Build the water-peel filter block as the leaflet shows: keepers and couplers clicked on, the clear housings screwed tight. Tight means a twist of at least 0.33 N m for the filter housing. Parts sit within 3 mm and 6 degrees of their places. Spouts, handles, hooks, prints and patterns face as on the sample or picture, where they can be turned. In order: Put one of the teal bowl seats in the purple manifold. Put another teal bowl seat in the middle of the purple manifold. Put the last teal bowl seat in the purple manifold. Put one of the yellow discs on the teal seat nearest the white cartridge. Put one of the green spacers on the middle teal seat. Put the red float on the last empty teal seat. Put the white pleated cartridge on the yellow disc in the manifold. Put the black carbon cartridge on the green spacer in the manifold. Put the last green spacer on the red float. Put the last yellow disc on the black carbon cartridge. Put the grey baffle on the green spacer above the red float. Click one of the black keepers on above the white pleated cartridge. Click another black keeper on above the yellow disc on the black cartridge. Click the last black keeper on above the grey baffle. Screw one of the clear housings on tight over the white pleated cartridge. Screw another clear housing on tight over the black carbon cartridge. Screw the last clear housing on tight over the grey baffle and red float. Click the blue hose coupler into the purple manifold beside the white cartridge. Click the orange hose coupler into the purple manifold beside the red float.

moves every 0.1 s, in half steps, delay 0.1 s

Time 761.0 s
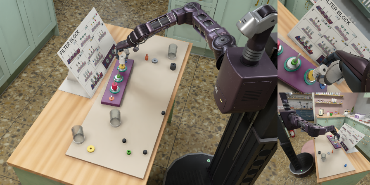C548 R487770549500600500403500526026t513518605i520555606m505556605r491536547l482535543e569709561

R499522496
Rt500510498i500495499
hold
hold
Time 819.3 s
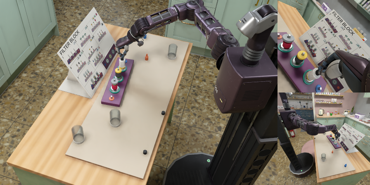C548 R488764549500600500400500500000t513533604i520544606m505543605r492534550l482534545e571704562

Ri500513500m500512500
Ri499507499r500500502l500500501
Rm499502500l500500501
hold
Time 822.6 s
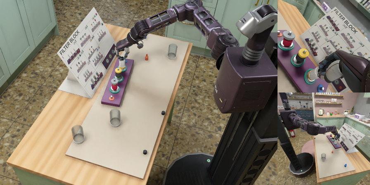C548 R488768549500600500400500500009t513528604i520548605m505551606r492534549l482534544e570705562

hold
Rt500509497i499496498m500494497
R499502496t500502499i500499499m500498499
Rt500498500i501501500m500501500
Rt500497500i500503500m500504500
R499496494t500494500i500508500m500508500r500499501l500500501
R500484490t500492500i500511500m500509499r501498503
R502474482500498500500t500495500i500508500m500505499r500499505l500499504
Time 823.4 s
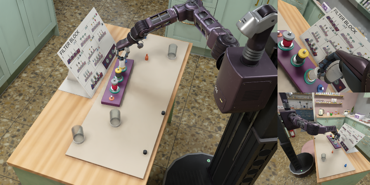C548 R488767549500600500400500500016t513524604i521551605m505555606r491535548l482534543e570705562

R504474466500496500500i499504500l500499503
R508482446500494498500
R514496423500492498500r500500502l500500501
R515506407500490500500l500500501
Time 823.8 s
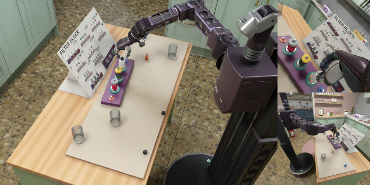C548 R489761543500600500400500498028t513519604i520559605m505560605r491534553l482533547e571704562

R519514398500488500500r500500502l500500501
R521518392500486498500l500500501
R521522390500486498500l501500501
R521524390500486498500r500500501l501500501e484498496
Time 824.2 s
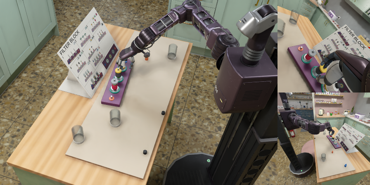C548 R494763523500600501401500490028t513519604i520559605m505560605r492534555l482533548e566704561

R521524390498488500500l500500501e479498493
R519524390498488500500l500500502e475502486
R521526392500488498500l500500501e467506482
R520526394500486500500
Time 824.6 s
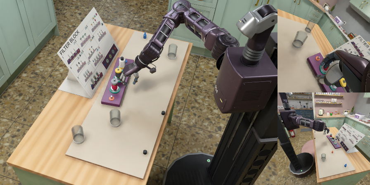C548 R499768499500600500402500480028t513519604i520559605m505560605r492534555l482533549e553704555

R521526392500486500500
R519524391500488500500
R519522391500488500500
R520524394498488500500
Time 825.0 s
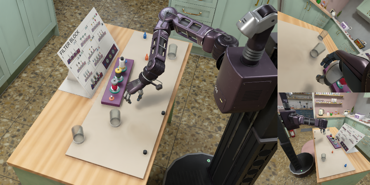C548 R504772477500600501404500471028t513519604i520559605m505560605r492534556l482533550e537707542

R520524394498486500500e462520444
R520524394500486500500
R518526393500488498500
R518526393500488498500
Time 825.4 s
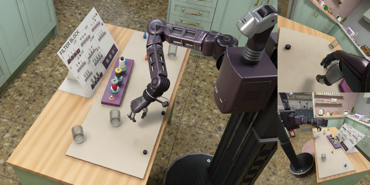C548 R509777454500600501408500462028t513519604i520559605m505560605r492534556l482533550e524712523

R519524398500488500500e475510429
R518522404500488502500e478492427
R515518417500490500500e484484435
R510516437500492500500e491486457
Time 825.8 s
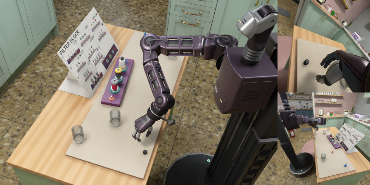C548 R514781432500600501411500454028t513519604i520559605m505560605r492534556l482533550e517716501

R506512456
R502508474500496500500
hold
R497504495
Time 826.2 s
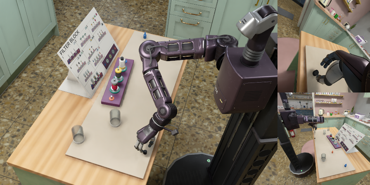C548 R516783423500600501413500451028t513519604i520559605m505560605r492534556l482533550e516715491

hold
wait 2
R497514497
R496526499
R496532499
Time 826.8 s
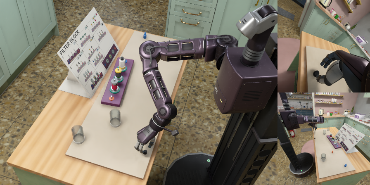C548 R517784422500600500413500450028t513519604i520559605m505560605r492534556l482533550e516715491

R497530497
R497524497
R497518497
R497512497
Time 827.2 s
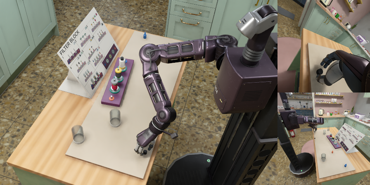C548 R516789422500600500413500450028t513519604i520559605m505560605r492534556l482533550e517719490

hold
hold
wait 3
R494504499
hold
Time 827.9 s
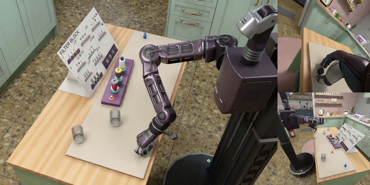C548 R516790422500600500413500450028t513519604i520559605m505560605r492534556l482533550e517720490

R496506499
hold
hold
Rt500504500i500496500m500496500
hold
